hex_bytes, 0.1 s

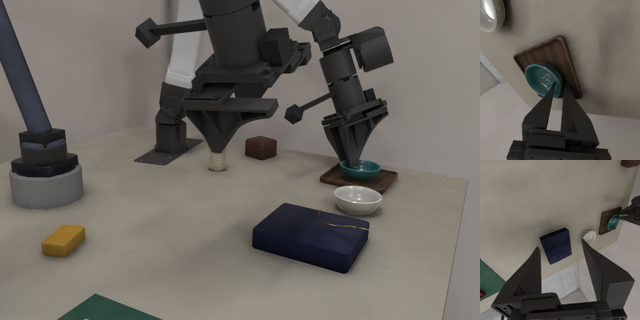R -9 123 531, 27 91 32, 41 -41 82, 75. L 203 243 780, 35 91 -23, -36 35 86, 18. Camera 267, 1 30 95, 100 -3 0

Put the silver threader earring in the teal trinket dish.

80080080080080080000482580E7B87EF820801C3B
